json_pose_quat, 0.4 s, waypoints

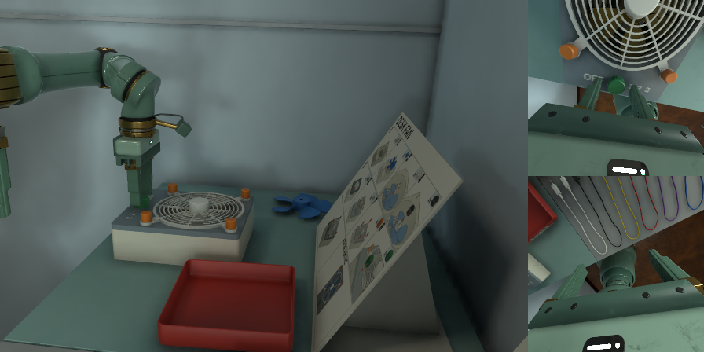R 441 -87 1014, 0 0 -100, 0 -100 0, 110. L 328 368 875, -1 0 -100, 26 -96 0, 50. Base. Camera 861 -351 1205, -34 89 -31, 93 37 3
{"right": {"position": [0.441, -0.087, 1.014], "rotation": [0.000, 1.000, 0.000, -0.001], "gripper": 0.110}, "left": {"position": [0.328, 0.368, 0.875], "rotation": [0.000, 0.991, 0.133, -0.003], "gripper": 0.050}, "base": [0.000, 0.000, 0.000]}

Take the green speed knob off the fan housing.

{"left": {"position": [0.327, 0.368, 0.865], "rotation": [0.001, 0.991, 0.132, -0.001]}}
